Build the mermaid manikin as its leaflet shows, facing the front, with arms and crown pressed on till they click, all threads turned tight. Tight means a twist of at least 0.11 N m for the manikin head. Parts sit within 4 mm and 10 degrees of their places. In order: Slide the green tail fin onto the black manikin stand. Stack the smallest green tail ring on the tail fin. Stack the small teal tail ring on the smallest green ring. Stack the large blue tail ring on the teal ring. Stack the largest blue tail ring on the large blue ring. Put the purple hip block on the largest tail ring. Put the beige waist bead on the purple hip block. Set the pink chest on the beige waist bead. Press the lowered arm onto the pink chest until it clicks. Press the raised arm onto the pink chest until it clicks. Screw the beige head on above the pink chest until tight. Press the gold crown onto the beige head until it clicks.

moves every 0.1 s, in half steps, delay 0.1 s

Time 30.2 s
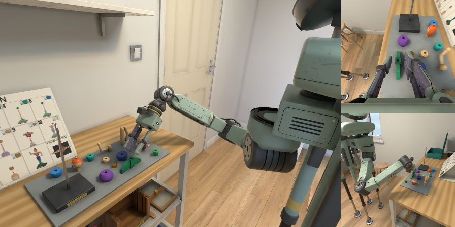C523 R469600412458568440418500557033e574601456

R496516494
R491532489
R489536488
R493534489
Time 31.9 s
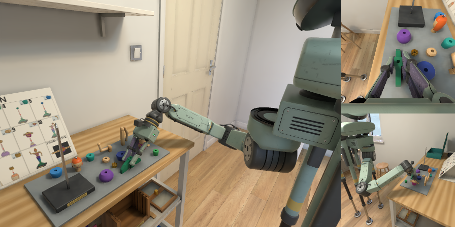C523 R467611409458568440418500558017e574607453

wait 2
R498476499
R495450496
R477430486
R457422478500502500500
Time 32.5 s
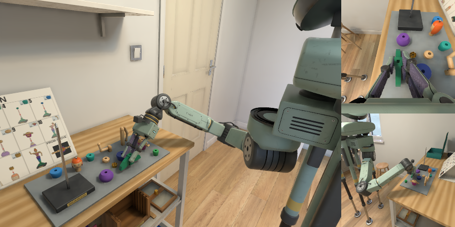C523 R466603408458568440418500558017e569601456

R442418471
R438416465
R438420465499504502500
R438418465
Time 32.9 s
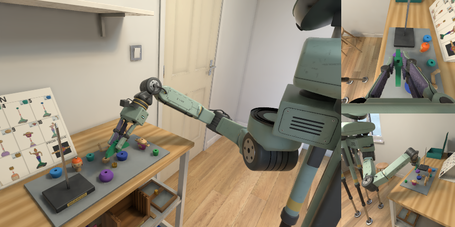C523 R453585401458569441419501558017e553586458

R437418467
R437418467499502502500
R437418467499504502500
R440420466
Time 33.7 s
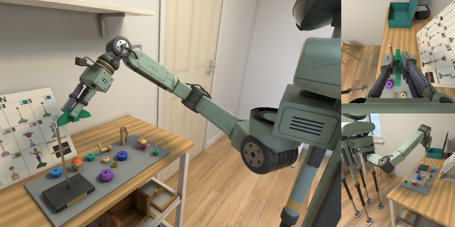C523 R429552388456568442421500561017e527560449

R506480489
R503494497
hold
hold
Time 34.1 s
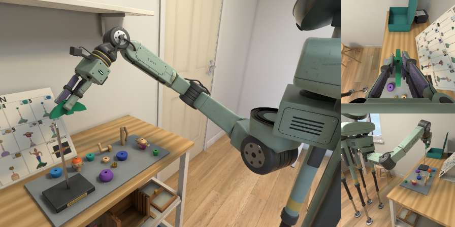C523 R428547385454568442422500562017e526556447

R497502484
R491502468
R486502458
R487502456
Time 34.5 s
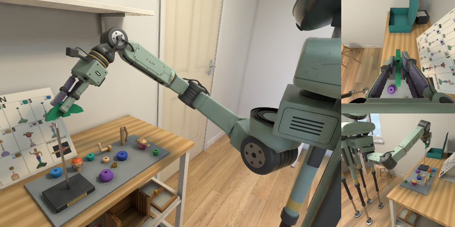C523 R427547379455568442422500562017e523555446

R489502463500502500500
R492502472
R495508484
R498514493
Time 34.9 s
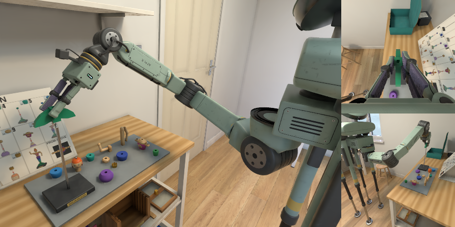C523 R425548373454568443422500563017e521554444

R500518500
R501520503
R500526500
R500522500
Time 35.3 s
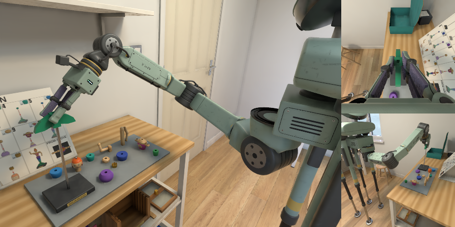C523 R425552372454568443422500563017e521556444

R500514500
hold
hold
R500524500
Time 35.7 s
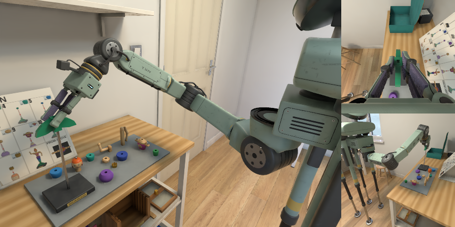C523 R425554372454568443422500563017e521558445

R500552500
R498578499
R498594499
R500602500
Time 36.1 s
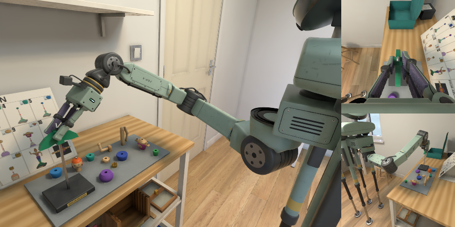C523 R425569373454568443422500563017e524567448

R500604500
R500604500
R498598499
R498594499
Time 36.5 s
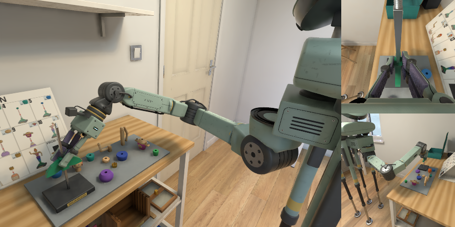C523 R425589372454568443422500563017e527577449

R500582500
R500560500
R500538500501500498515
R501518498
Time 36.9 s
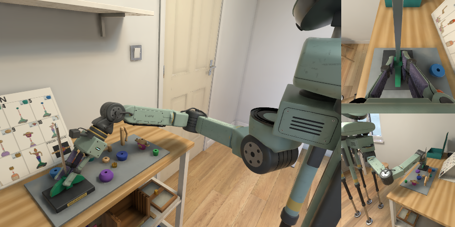C523 R425605372454568442422500563017e530587449

hold
R500500500
hold
hold
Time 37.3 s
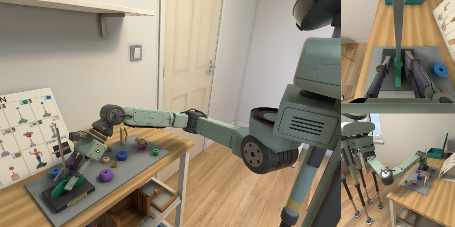C523 R425606372455568443422501563032e530588449

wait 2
R515492519
R532486538500500500503
R554482555499500502500e562512524
R571486561499502502500e583518529
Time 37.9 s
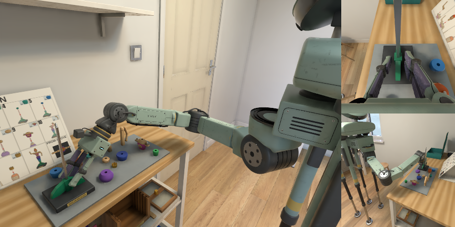C523 R430604378454568443422500563034e538588453

R581490562497502501500e591522525
R585492561497502501500
R587494562498502499500
R591494563498502499500
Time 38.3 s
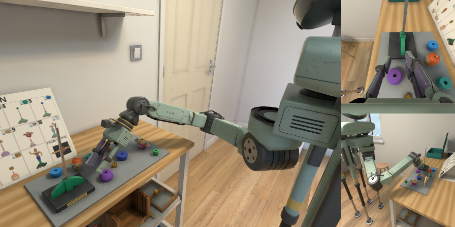C523 R445602390452567443423500564035e554592457

R589494564497502501500
R585496569
R582496572498502499500
R579496574
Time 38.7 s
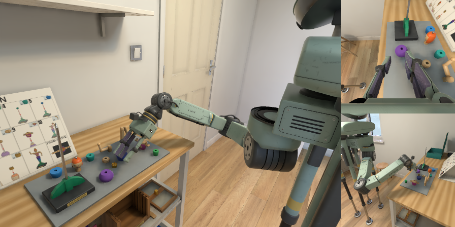C523 R465601404450565443425499566035e576597457

R575496574498500499500
R573498580
R569498579500500500500
R564498575
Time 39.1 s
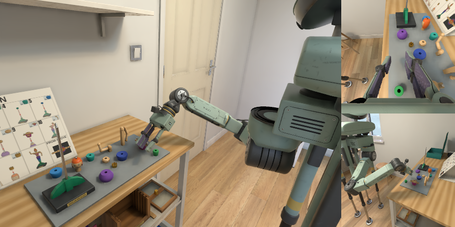C523 R481600420449564443426500567035e594601453

R549500558
R533500542
R515500519
R504500506
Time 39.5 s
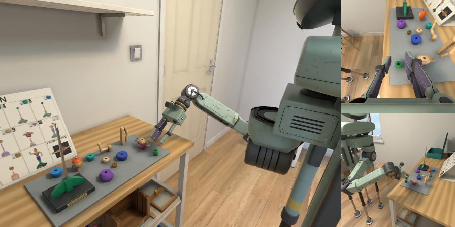C523 R493600434448564444426500567035e603602449

hold
hold
R493518496498500499500
R488534490
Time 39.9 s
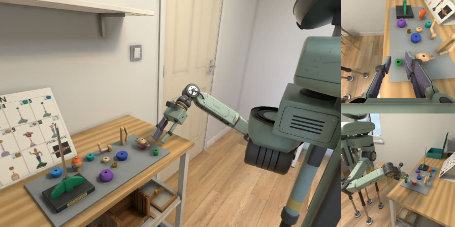C523 R493600434449565444426500567035e602602450

R487540488
R489534488
R490532491
R492528491
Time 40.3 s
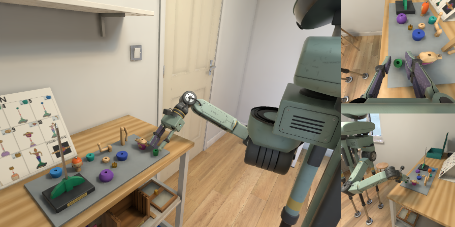C523 R490608431449564443426500567035e602606448

R496518494
hold
hold
R500500500500500500482
hold
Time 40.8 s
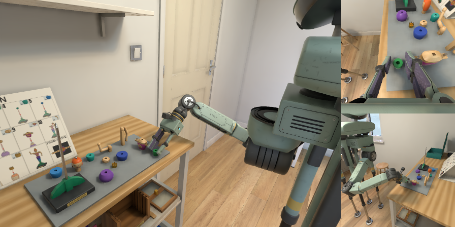C523 R489611431449564443426500567035e601608447

hold
hold
hold
hold
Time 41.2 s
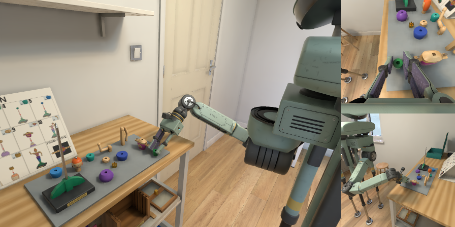C523 R489611431449564443426501567025e601608447

hold
R500500500500500500490
hold
hold
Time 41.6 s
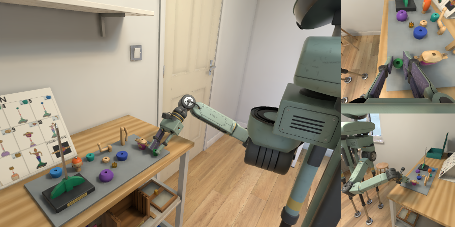C523 R489611431449564443426501567024e601608447

hold
hold
R500476500
R495452496500502500500
R476438478500508500500
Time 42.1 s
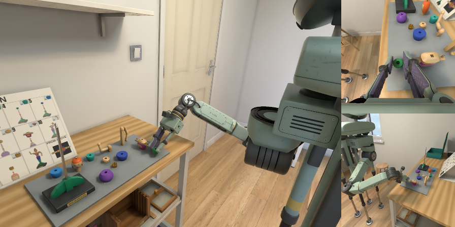C523 R489608431449564443426501567024e601607447

R455434456500512500500
R444436444500514500500
R441438443499516502500
R437436440499518502500
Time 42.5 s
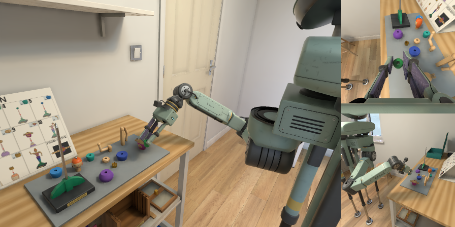C523 R479594421444565448433501574024e595598454

R439438441499518502500
R437438440499518502500
R439438441499518502500
R439438441499516502500
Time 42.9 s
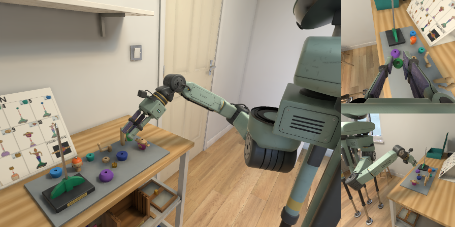C523 R464578406437565457444501583024e578579460

R437436440499516502500
R439438443499518502500
R439438443499518502500
R439438443499518502500
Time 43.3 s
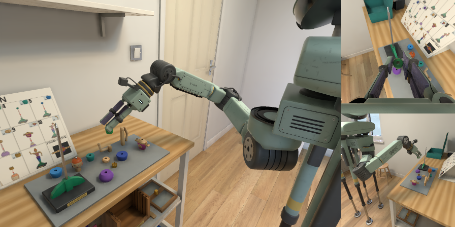C523 R452566394433565464454501589024e566564461

R439438443499518502500
R441438443499516502500
R445444449499514502500
R456456461501512503500
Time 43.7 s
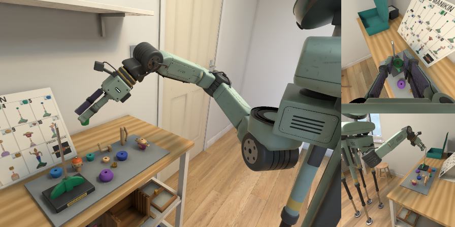C523 R439553382429565472465501594024e549546455

R472472476502510501500
R487486489
hold
hold
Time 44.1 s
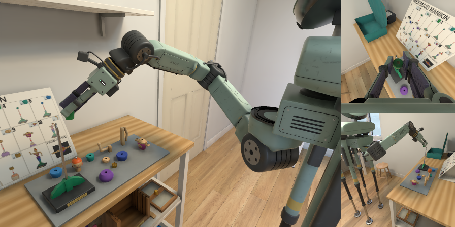C523 R434547377427565477470500595024e541536449

hold
R482500490
R466502483
R461504479
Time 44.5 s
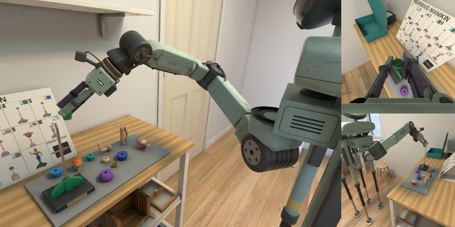C523 R431547375427565477470500595024e540536448

R468504483
R482506490
R494512498
R500518500
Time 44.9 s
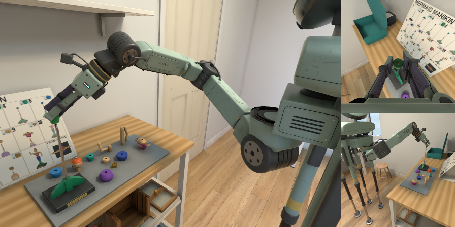C523 R425549373427565477470500595024e534536445

R502522501e499518508
R500524500e498518508
R500522500e501510504
R500514500
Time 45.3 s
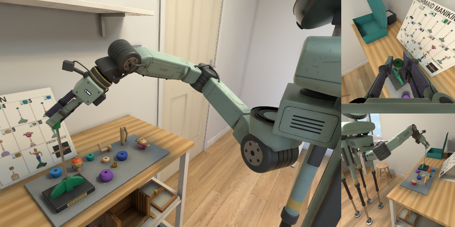C523 R425554373427564477470500595024e534538446

R500504500
hold
hold
R500518500
R500540500
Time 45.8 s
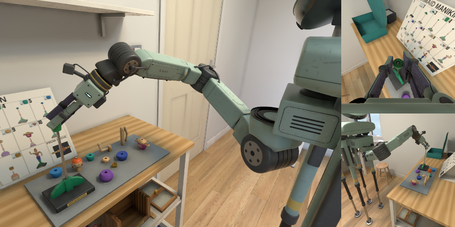C523 R426556373427565477470500595024e534539447

R500562500
R499578502
R499584502
R500590500
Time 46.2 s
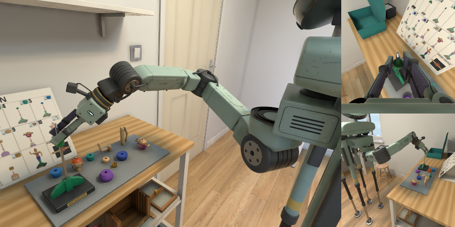C523 R426572373427564477470500595024e534546449

R500586500
R500586500
R500572500
R500562500
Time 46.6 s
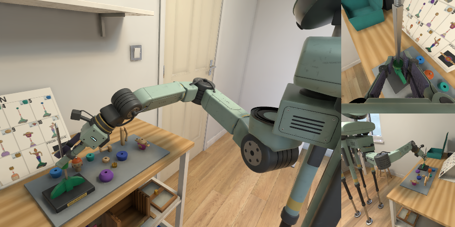C523 R425590373427564477470500595024e533555451

R500542500
R500528500500500500516
R500514500
hold
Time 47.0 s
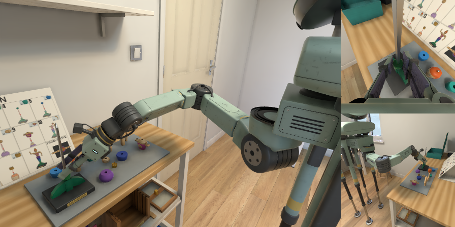C523 R425597373427564477470500595027e533559452

hold
hold
hold
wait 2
R522494509
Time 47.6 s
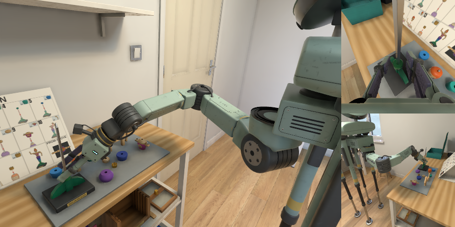C523 R425597373427564477470500595040e533559452

R541488522500498500507
R540486551501494498500
R527488580501488496500
R506494599501482496500
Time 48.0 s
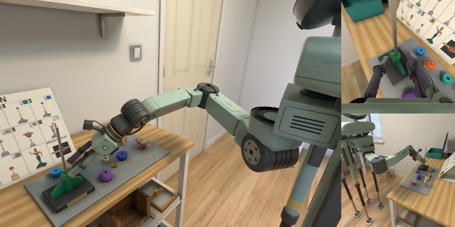C523 R432595378428565476468500595046e542558455

R492498604501480496500
R485500606501480496500
R484502604502480494500
R484506602501482496500
